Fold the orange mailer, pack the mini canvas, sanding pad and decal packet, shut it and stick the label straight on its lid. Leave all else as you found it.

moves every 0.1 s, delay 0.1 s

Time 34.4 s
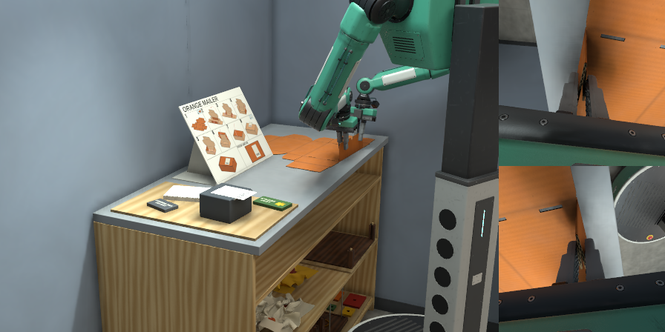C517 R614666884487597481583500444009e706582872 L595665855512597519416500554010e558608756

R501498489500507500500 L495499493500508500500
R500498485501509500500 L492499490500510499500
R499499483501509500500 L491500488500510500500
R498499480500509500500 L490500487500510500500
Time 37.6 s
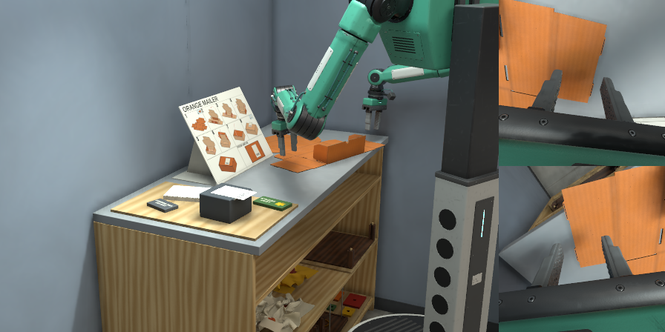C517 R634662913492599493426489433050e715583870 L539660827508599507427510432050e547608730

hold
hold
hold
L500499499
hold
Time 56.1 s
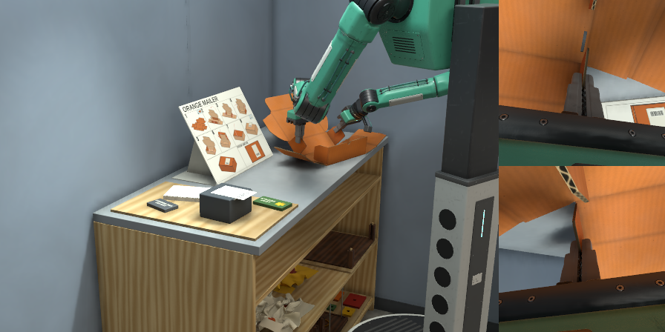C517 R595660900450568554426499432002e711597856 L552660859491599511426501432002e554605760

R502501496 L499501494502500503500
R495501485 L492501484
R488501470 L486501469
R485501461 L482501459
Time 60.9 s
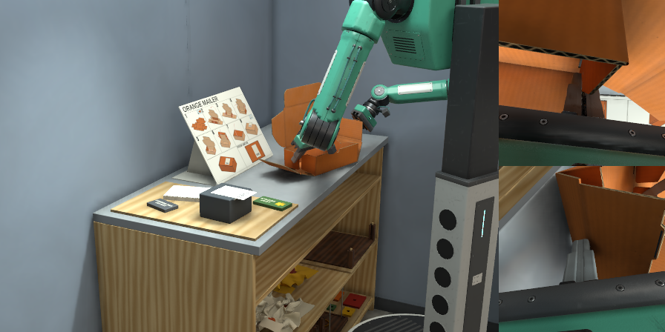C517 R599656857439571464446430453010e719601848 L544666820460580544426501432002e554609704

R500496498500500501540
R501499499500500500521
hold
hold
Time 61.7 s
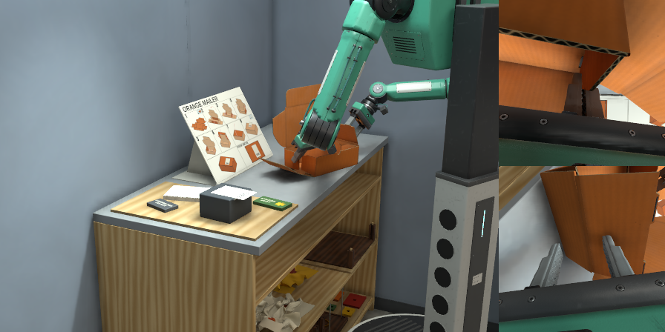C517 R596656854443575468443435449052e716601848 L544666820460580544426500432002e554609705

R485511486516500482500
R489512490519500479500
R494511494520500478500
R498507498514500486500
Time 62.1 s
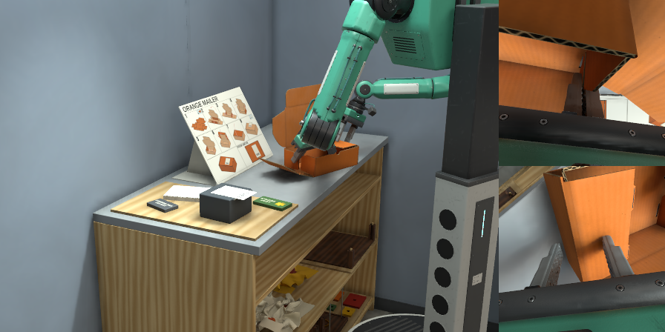C517 R591660850465593487430464438052e705602850 L544666820459580544426500432002e554609705

hold
hold
hold
R501500500
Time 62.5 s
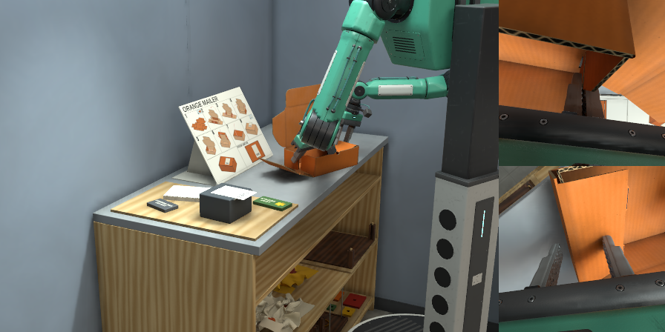C517 R591661850472596494428475435052e699603850 L544666820459580544426500432002e554609705

hold
hold
hold
R499506496507504500500
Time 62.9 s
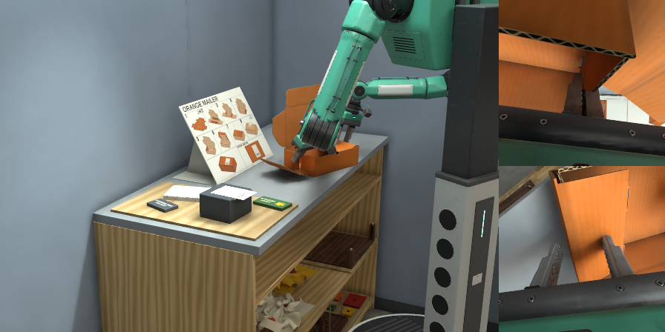C517 R591661850473596494428476435052e699603850 L544666820459580544426500432002e554609705

R497510493514507501500e497508489
R498512496517506502500e498508489
R499511503518503503491
R499509508518502503500
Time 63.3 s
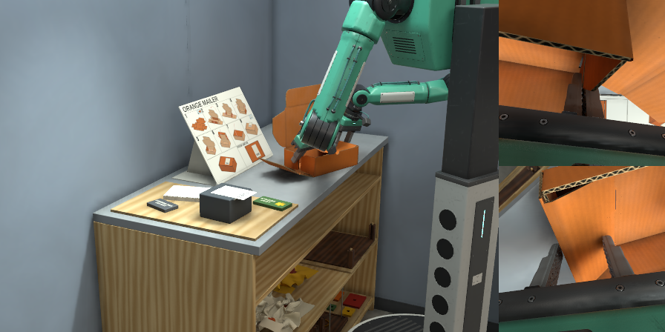C517 R590665849470593519423488437051e698606845 L544666820460580544426500432002e554610705

R500509509518502503482
R499514508515501503500
R498518507511500502494
R502513507506500501496
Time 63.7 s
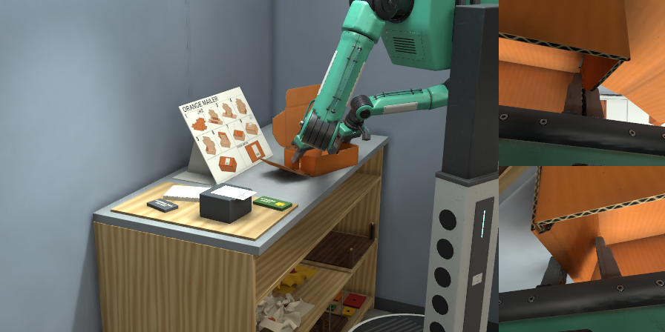C517 R589670853467586540422499437029e698608841 L544666820459580543426500432002e554610705

R505506506502500501485
R506503505
hold
R504503503
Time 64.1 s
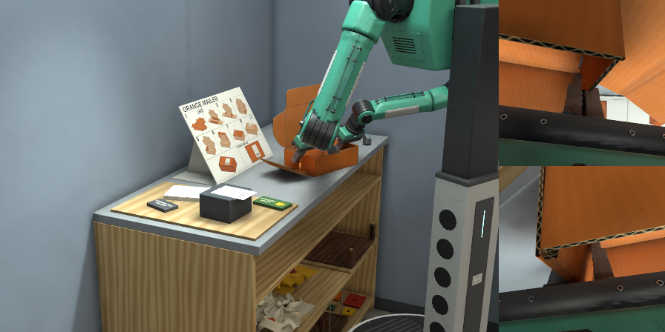C517 R589671854465584541423498436021e700608841 L544666820460580544426500433002e554609705

R503503502501501498490
R503503502501501497490
R502503501500500498491
R502503501500500498492
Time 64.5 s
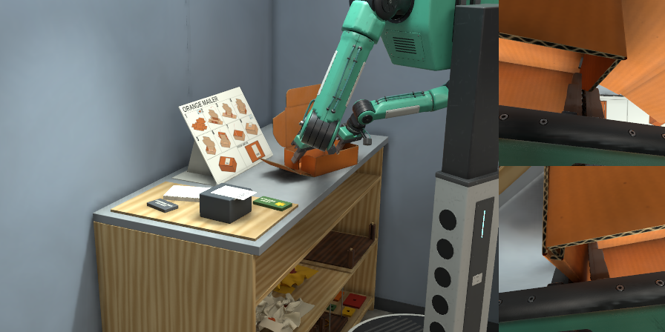C517 R590671854465584541423499436013e700608841 L544666820460580544426500432002e554610705

R501503500500501498493
hold
hold
hold
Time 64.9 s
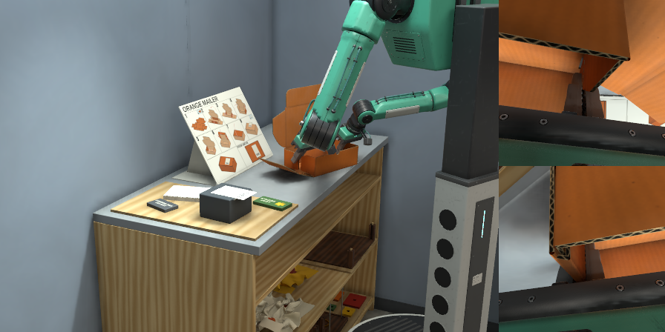C517 R590671854466585541423500436009e700608841 L544666820460580543426500432002e554610705

R500510499
R500517499
R500523499e494502496
R500526500e495502495
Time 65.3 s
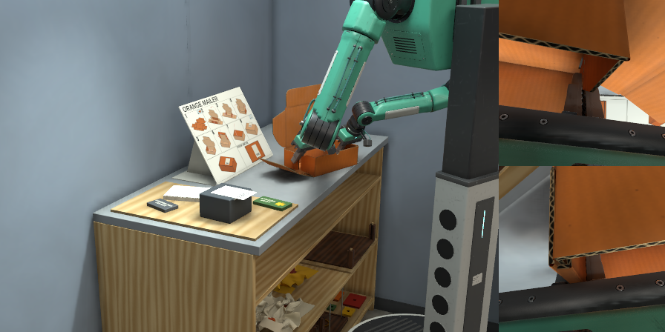C517 R590673854467586540423500436010e698608841 L544666820459580543427500432002e554609705

R500526500
R500524501502501502500
hold
hold
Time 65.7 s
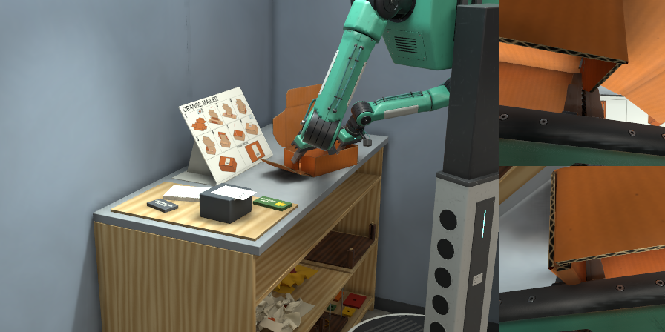C517 R591674854468587538423500436009e698607842 L544666819459580544427500432002e554609705

hold
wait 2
R499511501 L501500501499501499534
R499501501 L502496499499501499532
R499499501 L507478490499500498500e492494489
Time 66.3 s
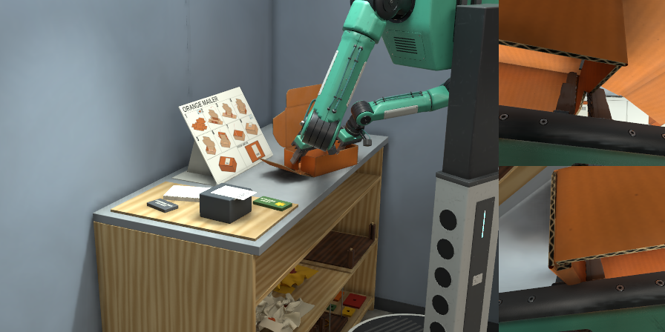C517 R591674854469587538423500436009e698608842 L545666819460581543426500432025e554609705

L510461477500501496490
L495463468499503488500
L476473466497505479488
R500502500 L464478468497506474500
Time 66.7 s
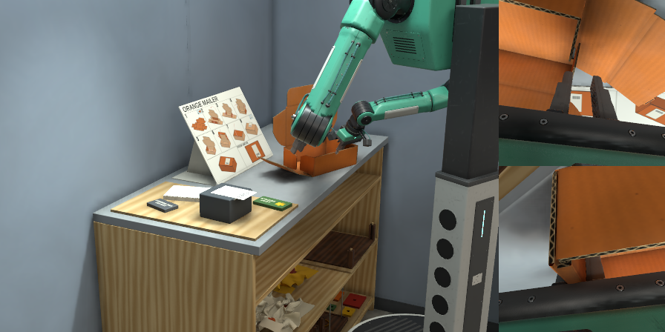C517 R590673854467586540423500437009e699608841 L542652807477588542424511436012e541599692

L461480469497507473488
L461482469498506473500
L462485469499505474500e475460479
L465503471504504478500e494480482
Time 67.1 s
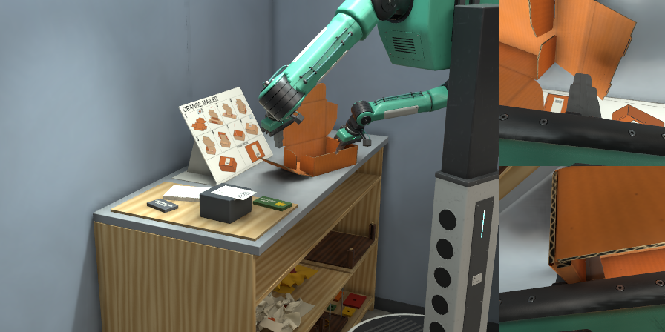C517 R590673854468586540423500437009e699608841 L525644794517591539428538442000e523577682

L471522475508502482500e504495488
L482520484506500490500
L494507495503500497500
hold
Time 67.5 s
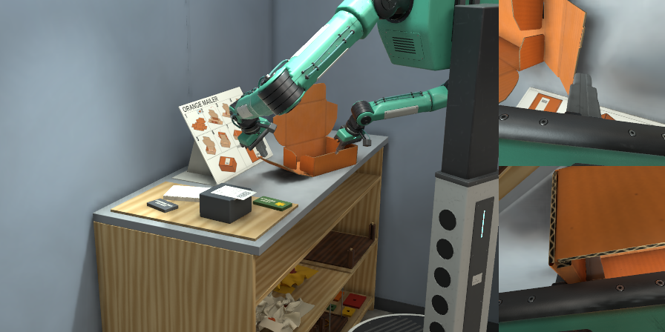C517 R590673854468586540423500437009e699608841 L516651787533583546435555447000e525576678

hold
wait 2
L501500500
hold
hold
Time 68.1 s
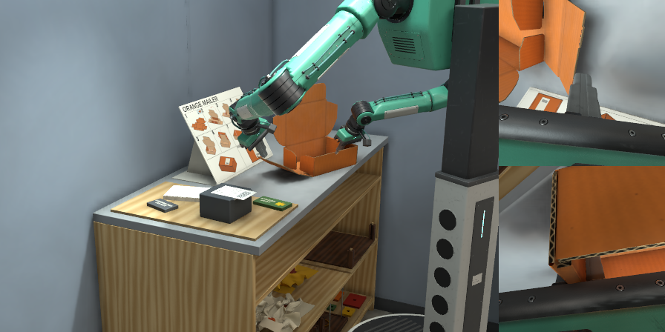C517 R590673854468586540423500437009e699608841 L516651787533583545435555447000e525576678

L502518502500500499500
L503536505501501498500
L505541508501501498500
L508537510502500498500
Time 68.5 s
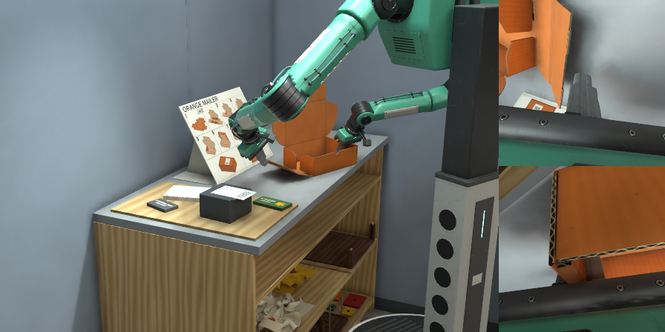C517 R590673854468586540423500437009e699608841 L517663790535581546436557448000e529584684

L519525517503500497500
L530511524504500495500
L534503527505500495500
L532498525505500495500
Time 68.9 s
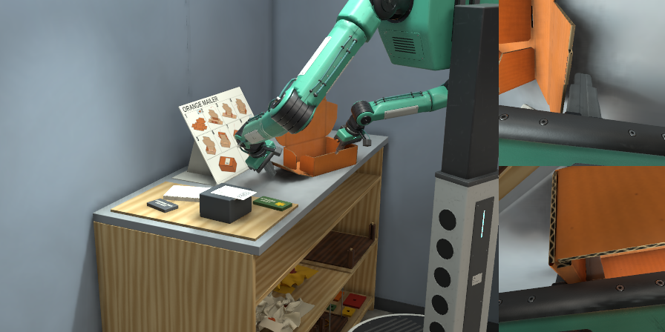C517 R590673854468586540423500437009e699608841 L528671799541576551440564452000e535594690

L523490518503500496500
L515482512502500498500
L515479512502500499500
L517479513501500499500
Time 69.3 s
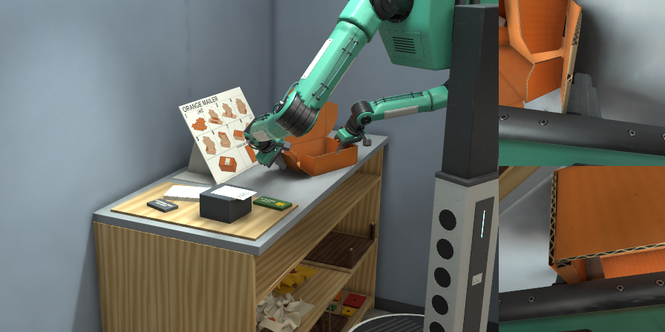C517 R590673854468586540423501437009e699608841 L535664805544572553443569455000e536595691

L518480515501500499500
L517480514
L514480511501500499500
L510481507502500499540
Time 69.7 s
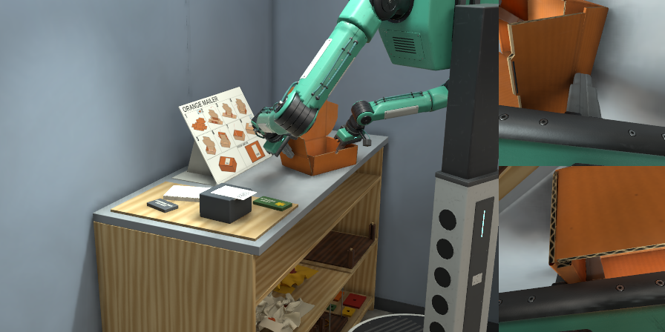C517 R590673854467586539423499437009e699608841 L542656811545571554444570455000e535595692

L506487504501500499540
L503494501501500499540
L502497500501500499528
L502499499
